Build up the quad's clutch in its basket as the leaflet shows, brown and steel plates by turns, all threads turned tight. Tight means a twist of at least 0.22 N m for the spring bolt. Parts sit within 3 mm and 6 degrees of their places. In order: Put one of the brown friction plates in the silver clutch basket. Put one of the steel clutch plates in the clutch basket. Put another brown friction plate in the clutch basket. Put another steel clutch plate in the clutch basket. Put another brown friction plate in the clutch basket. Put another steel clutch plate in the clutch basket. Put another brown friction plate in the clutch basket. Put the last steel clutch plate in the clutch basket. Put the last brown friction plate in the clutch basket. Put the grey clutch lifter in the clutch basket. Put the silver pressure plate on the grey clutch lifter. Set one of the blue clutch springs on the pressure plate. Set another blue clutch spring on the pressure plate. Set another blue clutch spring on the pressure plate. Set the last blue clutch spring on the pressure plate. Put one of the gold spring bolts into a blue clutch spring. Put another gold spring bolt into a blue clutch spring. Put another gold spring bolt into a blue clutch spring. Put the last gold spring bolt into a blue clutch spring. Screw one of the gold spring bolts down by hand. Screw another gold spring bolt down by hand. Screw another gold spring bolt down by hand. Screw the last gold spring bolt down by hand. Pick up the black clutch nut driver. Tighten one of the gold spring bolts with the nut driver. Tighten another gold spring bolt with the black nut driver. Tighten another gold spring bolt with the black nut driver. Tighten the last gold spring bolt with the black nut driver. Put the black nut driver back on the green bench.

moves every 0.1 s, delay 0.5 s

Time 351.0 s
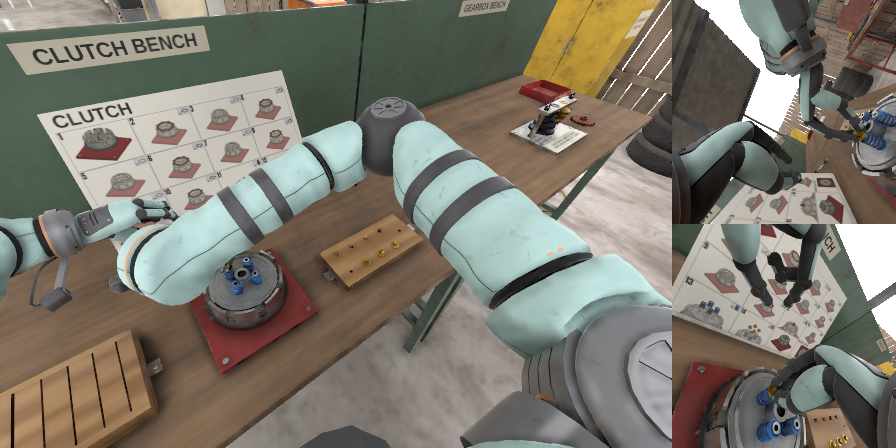C546 R457608327500599511503489599002t511534604i520547605m506549605e520546331 L437591335542570558429565473004t513473605i513448606m506463562e396598237 E471541

Rt501503499i500498499m500499499
Rt499500500i500501500m501501500
Rt499499500m500502500
Rt499498500i500502500m500503500
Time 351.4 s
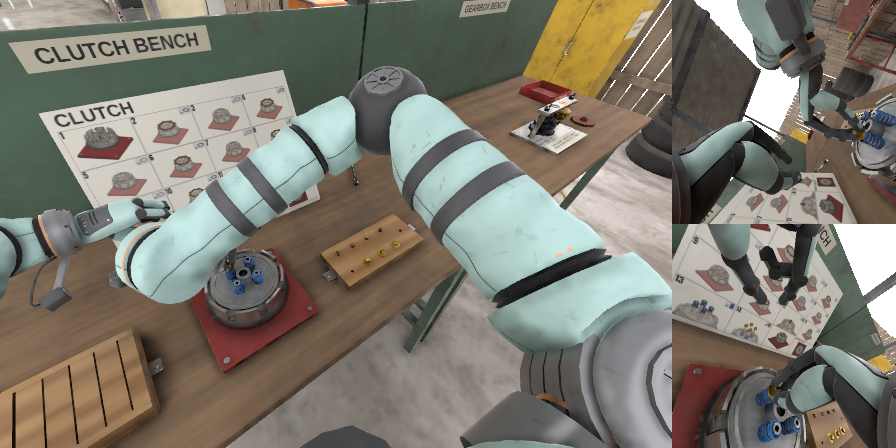C546 R458607327500599511506489599002t512533604i520547605m505548605e518537328 L437591335542570558429565473004t513473605i513448606m506463562e397598237 E471541

Rt499497500i500502500m500503500
Rt500496500i500504500m500504500
R501499499t501493501i500507500m500505501
Rt501492501m500503501
Rt501495501i500503500m500501500
Rt501498500
R502494500500499500500i500499500
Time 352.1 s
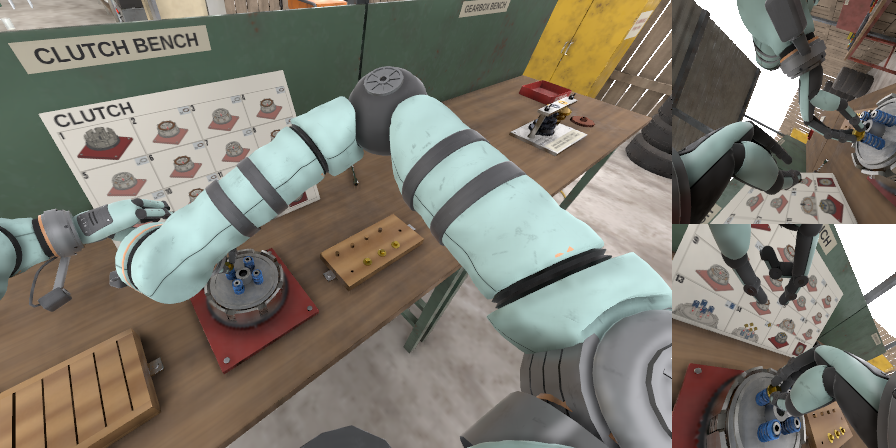C546 R458607327500599511506489599007t511531604i520549605m505551605e518537328 L437591335542570558429565473004t513473605i513448606m506463562e397598237 E471541

R503489500500497500500
R508487502500493500500
R515488504500490500500
R523491507500487500500
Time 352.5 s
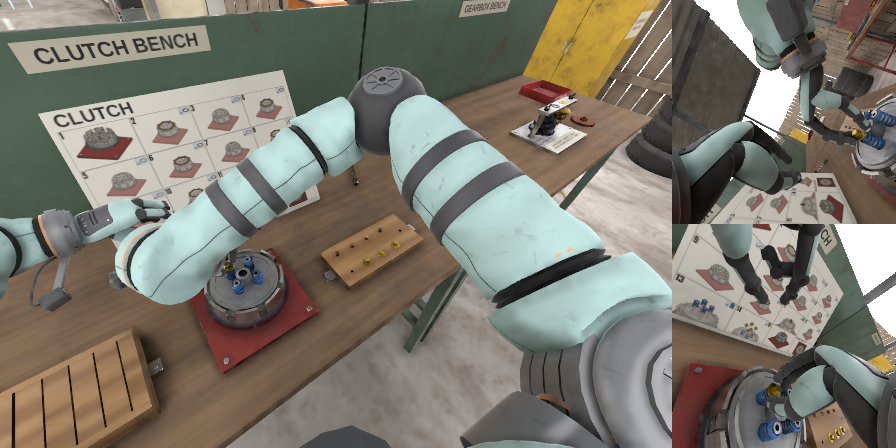C546 R458607327501599511506489599019t512524605i520556605m505555606e518537328 L437591335542570558429565473004t513473605i513448606m506463562e397598237 E471541

R530494510500484500500
R535496511500483500500
R537498512500483500500
R539500513500482500500
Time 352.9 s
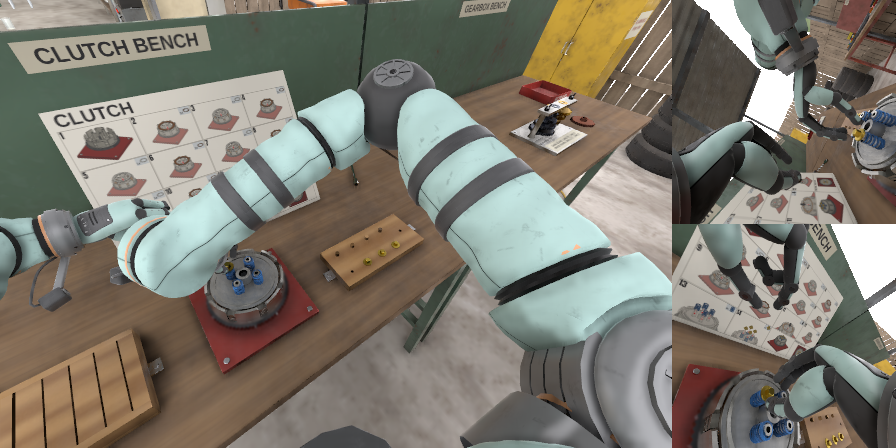C546 R459604327500599511501489599018t513524604i520555605m505555605e522535330 L437591335542570558429565473004t513473605i513448606m506463562e397598237 E471541

R540501513500482499500
R540502513500483499500
R541504514500483500500
R541506514500483500500
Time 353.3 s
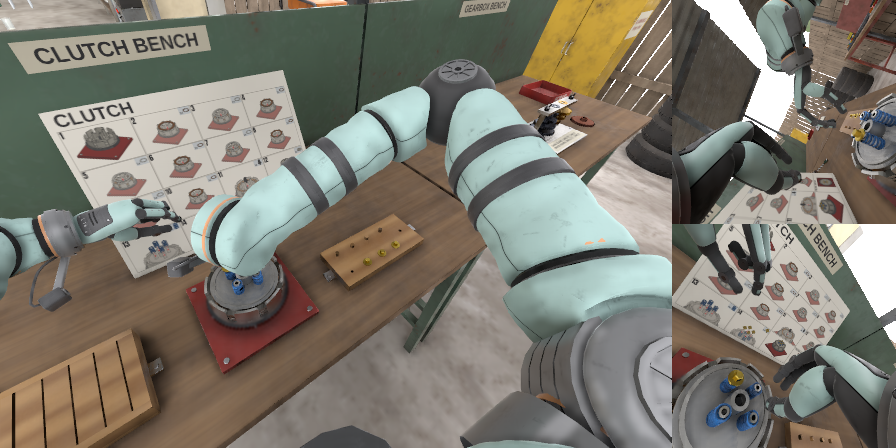C546 R471601331497599511478489597018t513524604i520555605m505555605e542537335 L437591335542570558429565473004t513473605i513448606m506463562e397598237 E471541

R540508513500483500500
R539510513499482499500
R538513513499482499500
R535516512500483500500
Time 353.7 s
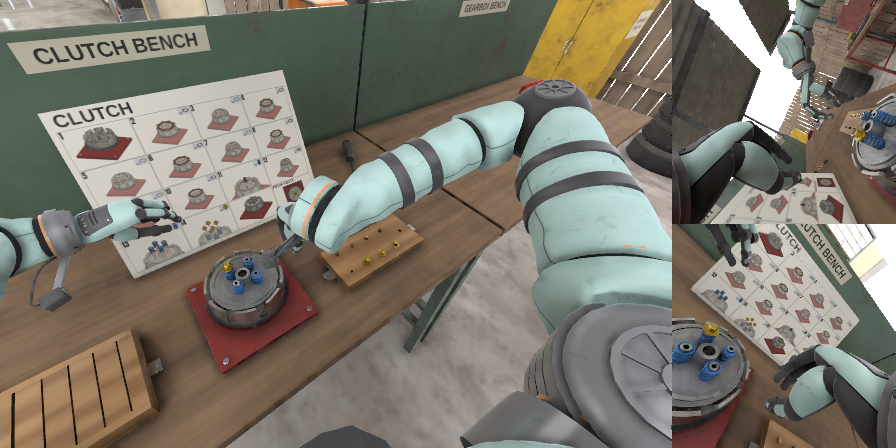C546 R488602338495599510452489587018t513524604i520555605m505555605e571540333 L437591335542570558429565473004t513473605i513448606m506463562e397598237 E471541

R532518510500483500500
R527520508500485500500
R521522507500487500500
R515524505500489500500e494501506
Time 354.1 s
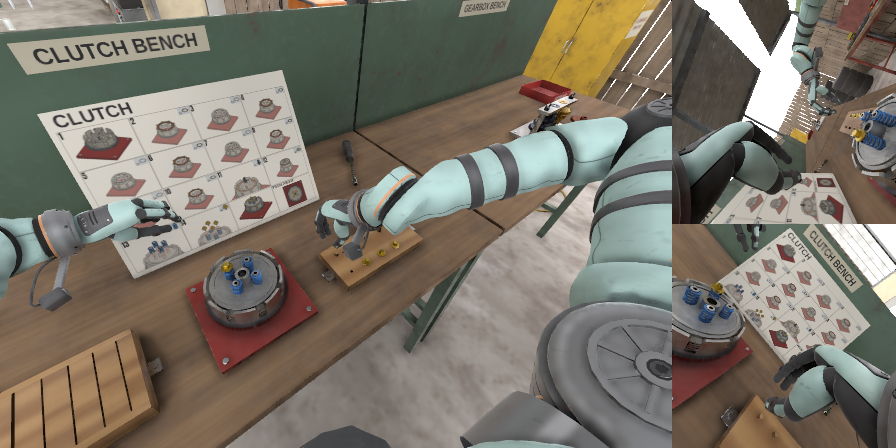C546 R506607344493599508431490572018t513524604i520555605m505555605e595539321 L437591335542570558429565473004t513473605i513448606m506463562e396598237 E471541

R509524503500490500500
R505517501
R501508499501498500500
R500502498
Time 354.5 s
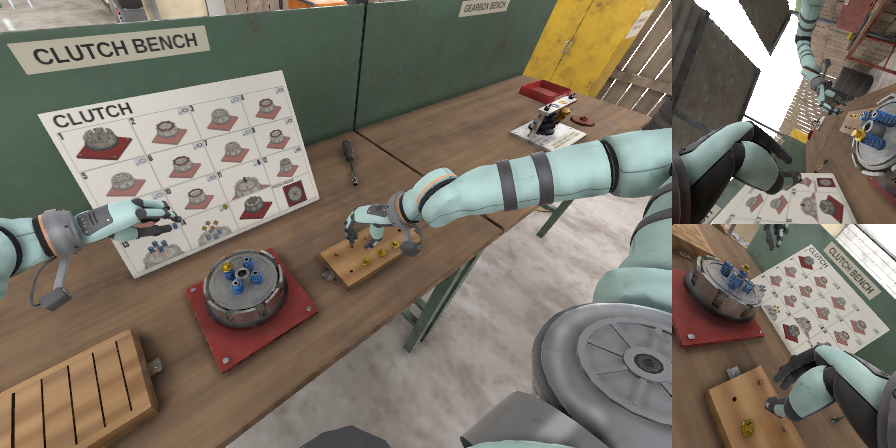C546 R521615349491599506415490552018t513524604i520555605m505555605e604537313 L437591335542570558429565473004t513473605i513448606m506463562e396598237 E471541

hold
hold
hold
hold
